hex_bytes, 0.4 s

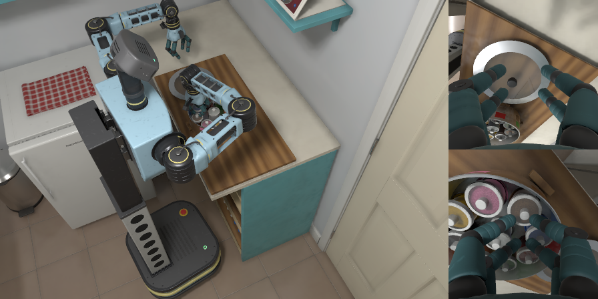R -152 1242 1103, 5 99 10, -90 0 44, 16, tips 19 -17 130, 19 16 130, -19 11 129, -19 -10 129. L -246 1185 1414, 9 99 -7, 66 0 76, 44, tips 18 30 131, 19 -30 131, -19 -29 131, -19 30 131. Base. Camera 1337, -3 81 58, 100 4 0

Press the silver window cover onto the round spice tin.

85B3865B4800800800D248007F580D8008228108008498158007AA8194136EF9A18167F08969B4800800800800800800800800800800800800800800800
